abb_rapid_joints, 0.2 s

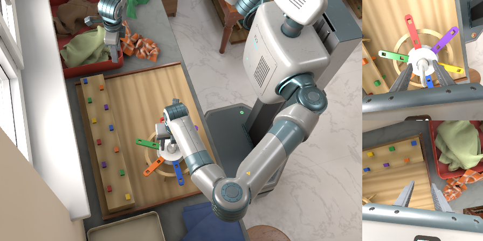R joints 114 44 -118 101 -75 76 73, 611 -274 223, 0 0 -100, -36 -93 0, 52. L joints 95 37 -103 123 88 -79 166, 491 145 137, 0 -1 -100, -99 16 0, 62. Torso joints 654. Base. Camera 717 677 1465, -20 -42 -89, -95 29 7
T_ROB_R: MoveAbsJ [113.9,43.6,-117.7,101.5,-75.2,76.3,73.1], vmax, fine, tool0;
T_ROB_R: g_MoveTo 51.6;
T_ROB_L: MoveAbsJ [95.5,37.4,-103.3,123.4,87.9,-79.0,166.4], vmax, fine, tool0;
T_ROB_L: g_MoveTo 62.3;
Set_torso [654.1];
Set_base [0.0,0.0,0.0];

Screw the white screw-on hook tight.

T_ROB_L: MoveAbsJ [95.4,37.3,-103.3,123.4,87.9,-79.0,166.4], vmax, fine, tool0;
T_ROB_L: g_MoveTo 23.1;
